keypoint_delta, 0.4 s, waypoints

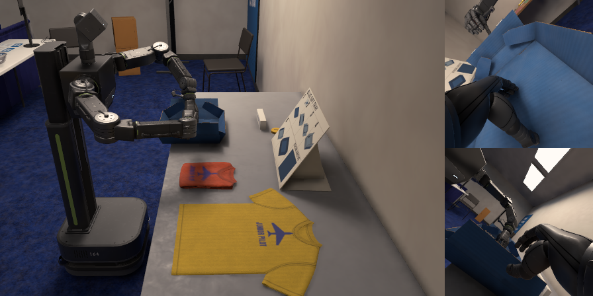R -147 675 1522, -1 75 67, -2 -67 74, 33, tips 12 16 104, 18 62 105, 4 62 105, -11 63 102, -23 65 92. L -164 796 1798, 1 100 -2, -20 2 98, 81, tips 13 9 102, 18 -89 104, 3 -90 104, -10 -90 102, -23 -88 86. Base. Camera 808, 0 46 89, 100 -1 0

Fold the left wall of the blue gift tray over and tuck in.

R500510532499496504500502497t500500500i500500500m500500500r500500500l500500500 L501511498499498497496503516t501497501i500500500m499504503r500501500l500500500 B500500500
